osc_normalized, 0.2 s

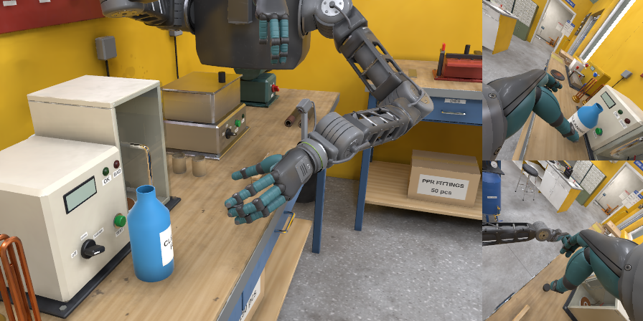R 396 178 1210, -1 0 -100, 93 35 -1, 66, tips 15 7 124, 24 87 125, 6 87 125, -10 40 66. L 673 182 1026, 26 -89 -39, -96 -27 -2, 96, tips 15 12 123, 21 -106 124, 4 -106 125, -13 -107 122. Base. Camera 1304 409 1373, -87 -30 -40, -32 95 -1

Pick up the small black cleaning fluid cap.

[0.000, 0.000, 0.000, 0.000, 0.000, 0.000, -0.39, 0.000, 0.000, 0.000, 0.000, 0.000, 0.000, 0.000, 0.000, 0.000, 0.000, 0.000, 0.000, 0.000, 0.000, 0.000, 0.000, 0.000, 0.000, -1.00, 0.000, 0.000, 0.000, 0.000, 0.000, 0.000, 0.000, 0.000, 0.000, 0.000, 0.000, 0.000, 0.214, -0.010, 0.003]
